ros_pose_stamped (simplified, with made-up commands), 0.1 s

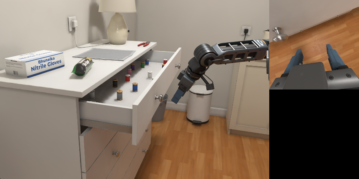R 720 -318 845, 42 -20 -89, -22 -97 12, 66. Camera 615 682 1227, 28 -90 -34, -95 -30 2
pose: {position: {x: 0.7202, y: -0.3180, z: 0.8447}, orientation: {x: 0.966, y: -0.097, z: 0.223, w: 0.082}}
gripper: {position: 0.0660}

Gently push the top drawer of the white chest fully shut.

pose: {position: {x: 0.7352, y: -0.3619, z: 0.8296}, orientation: {x: 0.967, y: -0.011, z: 0.231, w: 0.110}}
